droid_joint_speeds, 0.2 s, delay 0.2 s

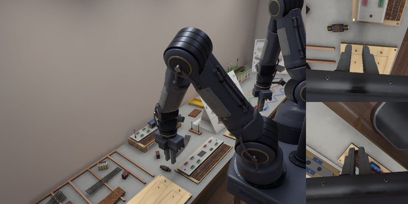R joints -35 27 -71 139 23 22 81, 259 -316 99, 1 0 -100, -72 69 -1, 5. L joints 21 23 11 125 -43 37 -62, 353 274 101, 0 0 -100, -100 -5 0, 19. Torso joints 484. Base. Camera -145 753 720, 68 -57 -46, -68 -73 -10

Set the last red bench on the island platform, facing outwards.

[-1.58, 0.15, -0.81, 0.36, 0.01, 0.23, 0.29, 0.94, 0.00, 0.00, 0.00, 0.00, 0.00, 0.00, 0.00, 0.82, 0.000, 0.000, 0.000, 0.00]
